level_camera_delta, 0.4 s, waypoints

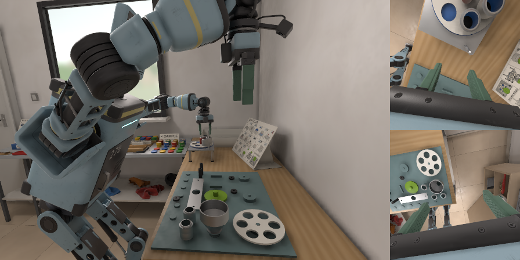R 104 24 441, 0 100 0, -5 0 -100, 110. L 56 298 1275, 1 100 1, 99 -1 13, 54. Base. Camera 517, -1 21 98, 100 4 0

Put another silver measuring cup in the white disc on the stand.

R500500500 L498528359500501500502
